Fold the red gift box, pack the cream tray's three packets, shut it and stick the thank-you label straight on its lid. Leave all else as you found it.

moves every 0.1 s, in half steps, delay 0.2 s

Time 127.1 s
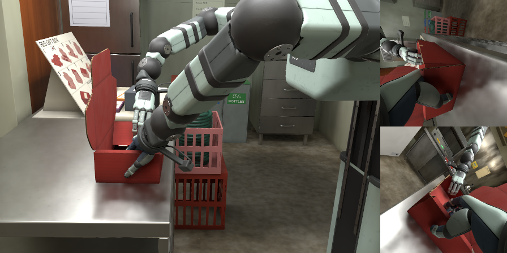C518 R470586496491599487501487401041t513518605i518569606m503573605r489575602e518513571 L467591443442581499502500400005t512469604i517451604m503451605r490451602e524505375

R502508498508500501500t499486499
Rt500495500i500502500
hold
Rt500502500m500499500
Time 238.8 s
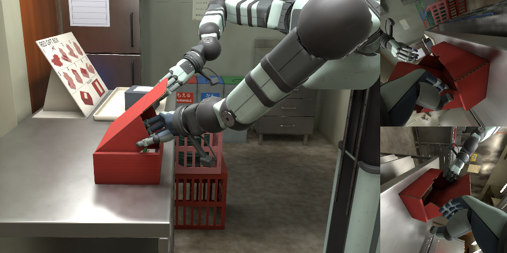C518 R482560508430571504483489402035t512516605i518563606m503563605r490564602e527503597 L474574445412547497504500400000t512471603i517462604m504461604r489461602e548505378

R496462499478522482500t500491500i500509500m500509500r500509500
R496460484475522483500t500489500i500511500m500511500r500511500
R494458474475524485500t500488500i500511500m500511500r500511500
R496456468474524487500t500488500i500511500m500511500r500511500
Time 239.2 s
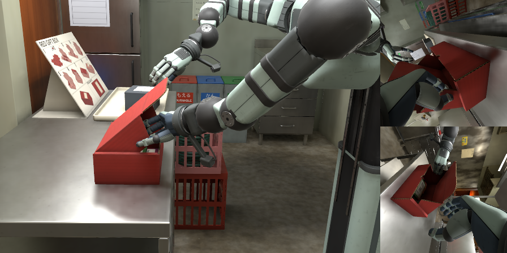C518 R481553510442581502465478409048t512509605i518570606m503570606r490570602e530498599 L474574445412547497504500400000t512471603i517462604m504461604r489461602e548505378

R496454466474524489500t501488500i500509500m500511500r500509500
R494456467474524489500t501489498i500508499m500512499r500509500
R492456465473524491500i500507498r500506500
R492458459473522491500t500497499r500506500
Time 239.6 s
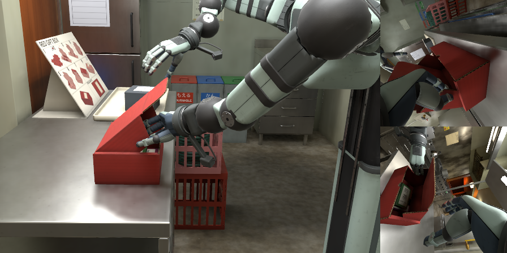C518 R480544503450586495448465422076t512494605i518583606m503583606r490583602e526491593 L474574445412547497504500400000t512471603i517462604m504461604r489461602e548505378

R489462448473522493500i500503499m500501500
R480472431471520499500e464494431
R474480415470516503500e458512421 Lm500509494r501503499
R472486408471516507500e460518413
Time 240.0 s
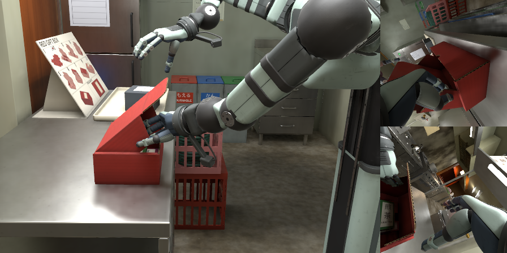C518 R477535492453587486434455440081t513490603i518589604m503590605r490590602e522484582 L474574445412547497504500400000t512471603i517462604m504461604r489461602e548505378

R475492413475514508500e468520415
R484498424479510509500e476522426
R497506446484508506500e483524446 Lt502483494i499510495m500505497r501502499
R512516476 Lt500498500i500501500m500501500r500501500
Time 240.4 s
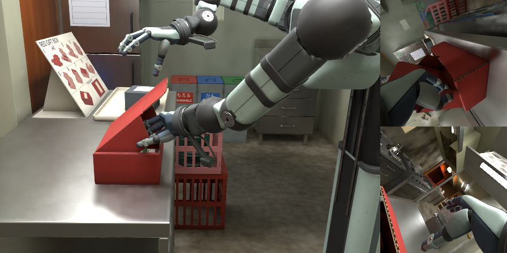C518 R470533470447580473430440460081t513490603i518589604m503589605r490590602e513488561 L474574445412547497503500400000t512471603i517462604m504461604r489461602e548505378

R523520498 Lt500501500i500499500m500499500r500499500
R528522505500500502500
R524520504 Lt500500499i500498499m500499499r500499500
Li500495501m500499500r500498500
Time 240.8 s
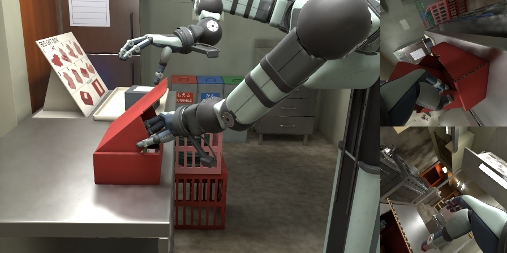C518 R474537467445579472430438463081t513490603i518589604m503589605r490590602e511491556 L474574445412547497504500400001t512474604i517462604m504460604r489460603e548505378

R506502501 L508490500t501503499i500494499m500496500r500495500
L525476498499500498500t501507500i500485500m500488501r500489501
Rt500498499 L538466497499500496500t501506501i500488500m499487500r500488500
L544464499500500494500t500502501i500491501m499490501
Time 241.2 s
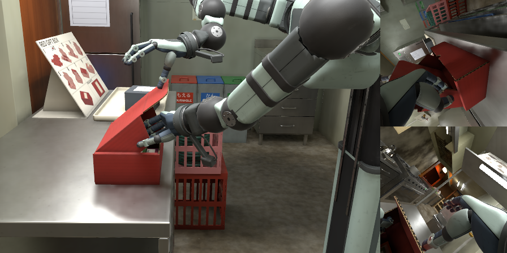C518 R475539467445579472430438463081t512491604i518589604m503589605r490590602e511492556 L475573445412548497504500400005t512475603i517457604m504458604r489457603e548504377

L540468490501498490500t500500501i500496501m499494501r500494499
Rt501497499 L530472471502492484500t500503501i500494501m500494501r500493499
L523476452504486476500t500507501i500491501m500491501r500491500
L515482440503484472500m500492500r500492500
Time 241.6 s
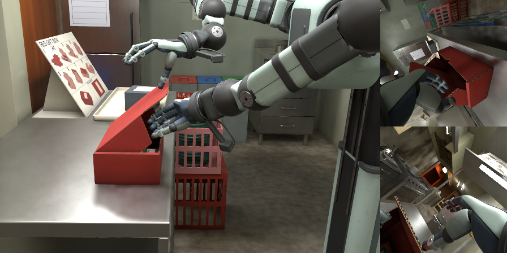C518 R475539467445579472431438463081t512491603i518589604m503589605r490590602e511492556 L484565441417555495506501400023t513480604i517445605m503445605r489444602e563501371

Rt501497499 L505486439502484469500t500503500
L487488445500484467500e504486499
R507508504t502498499 L459488457498488467500t500499500e454448517
R519528505t502500499 L428490475494494466500e405418540
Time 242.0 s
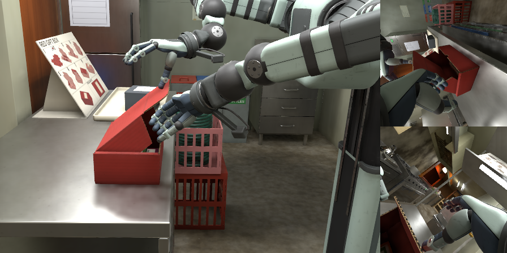C518 R475539467445579472431438463081t512490603i518589604m503589605r490590602e511492556 L486563430429570488517501401035t513485605i517438606m503437605r489437602e573502369

R530544504t503500500 L404490490492498467500e378414564
R534550503t501501500 L397490500493500469500
R532550502t499502501 L399490501493500471500
R529548501t500502501 L401494506493500471500
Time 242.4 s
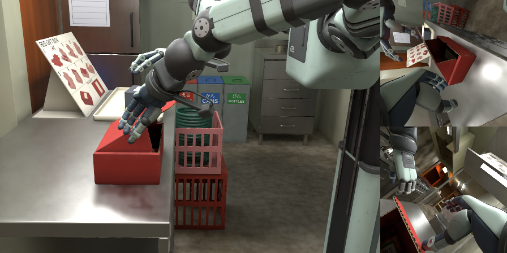C518 R479545467445579472431438463081t513490603i518589604m503589605r490590602e510495555 L470562424450585483520492402035t513485605i517437606m503437605r489436602e556488377

R523548500t502501500 L416500528494500476500
R518548503t503501500 L447510563496500484500
R516546504t503501500 L475518589498500493500
R516544502t502501500 L494522596
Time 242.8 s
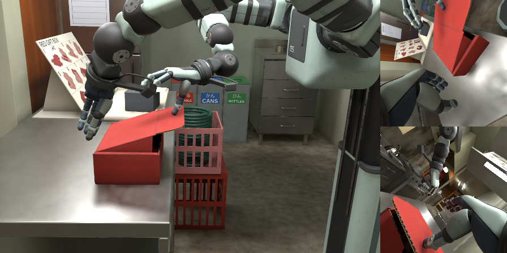C518 R484557467445579472430438463081t513493603i518589604m503589605r490590602e509499550 L450562428468592479517484403035t513485605i517437606m503437605r489436602e532483397

R514536502 L500524597e468518545
R510518501t501499500 L499524599e467524547
R504504501t500499499 L500520581
L502510542
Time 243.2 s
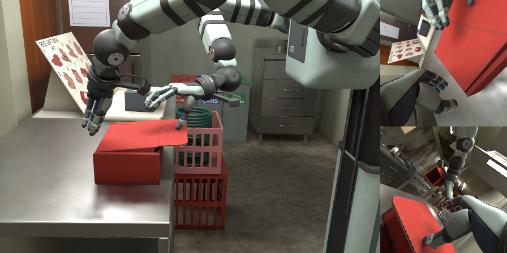C518 R487566467445579472431438463081t515496604i518589604m503589605r490590602e510498543 L448568451469593478517483403035t513485605i517437606m503437605r489436602e522486411

L503502511
Rt498499500
hold
Rt498499500 L504506499
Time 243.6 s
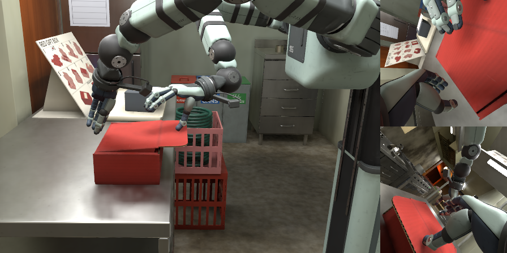C518 R487566468445579472430438463081t515495603i518589604m503589605r490590602e509498542 L448570456469593478517483403035t513485605i517437606m503437605r489436602e520487414

L510522501
L514530502500502500500
L510528501
R504504501 L506520500
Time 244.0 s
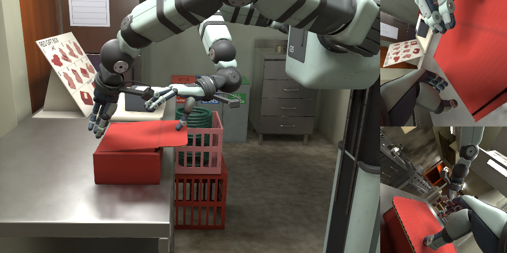C518 R487566468445579471430438463081t514495603i518589604m503589605r490590602e509498542 L449573456469593478517483403035t513485605i517437606m503437605r489436602e520488413

R504516499 L504514499i501498500
R503526497t499499500
R501528496
R499526498 Li502496501
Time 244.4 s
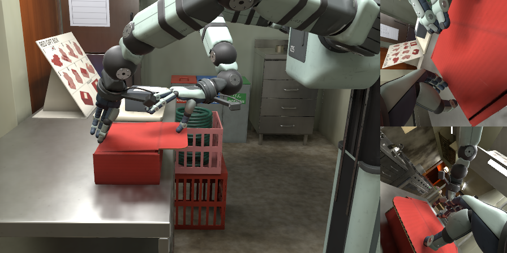C518 R487568467445579472431438463081t513496603i518589604m503589605r490590602e510498541 L450575457468592479516484403034t513485605i516439605m503437605r489436602e520490413

R494526499t501499500 Li502495501
R490526499t502499500
R484524500 Li502495501
R494518500t503499500 Li502494501
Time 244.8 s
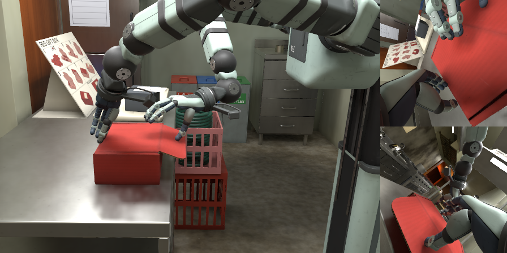C518 R487573467445579472430438463081t511496603i518589604m503589605r490590602e510497535 L449575456468592479517484403034t513485605i517439605m503437605r489436602e520490413

R518504501 Li503494501
R541496500t503499500
R548490500499500498500t503499500 Li503494501
R548480500501500494500 Li502493502
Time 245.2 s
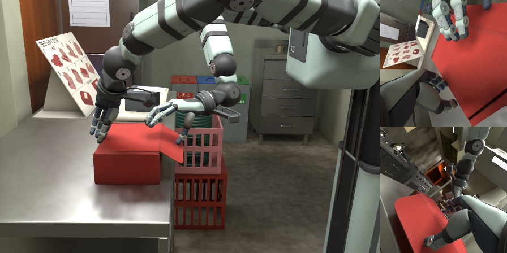C518 R488575467446579472430439463081t513495603i518589604m503589605r490590602e511498533 L449575456468592480517484403034t513485605i517438605m503437605r489436602e520490413

R540468498504500491500
R526460496505500489500t499497500
R507452496505498487500t498496500 Li502492501
R492456500505498489500
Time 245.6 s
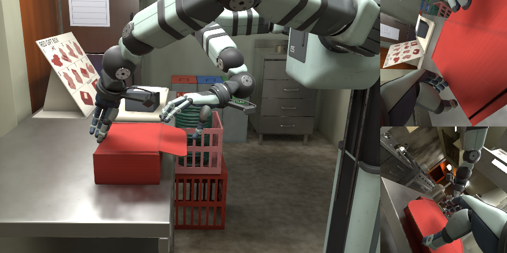C518 R497570466450583474427444462081t515495603i518589604m503589605r490590602e509513546 L449575456468592480517484403034t513485605i518439606m503437605r489436602e520490412

R491474504503500495500t498498500
R498490501t499498500 Li502491501
Li502490500
hold
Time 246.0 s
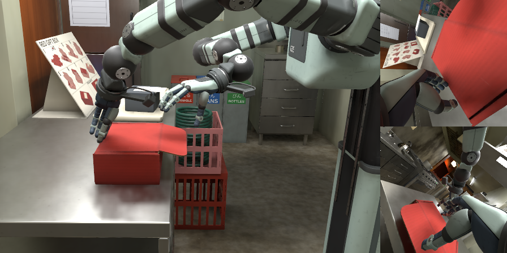C518 R496564467456587477423450460081t513490603i518589604m503589605r490590602e515536557 L449575456468592480517484403034t513485605i518439606m503437605r489436602e520490412

L504512499i502490500
L500504498
L498500500i502490501
L498506501
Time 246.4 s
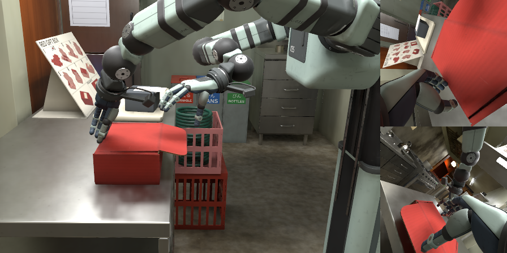C518 R496564467456586477423450460081t513489603i518589604m503589605r490590602e514536557 L449575456468593480517484403035t513485605i518437605m503437605r489436602e520490412

L500512502
L504512501i501494501
Li500496501
Li500497501
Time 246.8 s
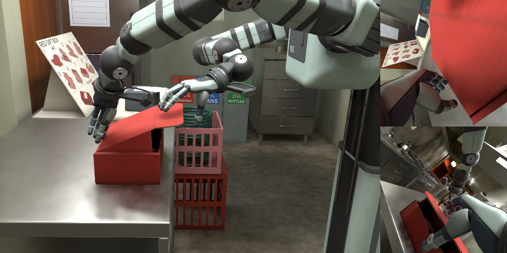C518 R496563467456586476423450460081t513489603i518589604m503589605r490590602e514536557 L448575456468593479516484403037t513485605i518433605m503437605r489436602e519490413

Li500498500
R497494497500500498500 Li501499500
R483478494503500495500 Li501499500
R470474496506500491500 Li501500500
R467486502506502491500
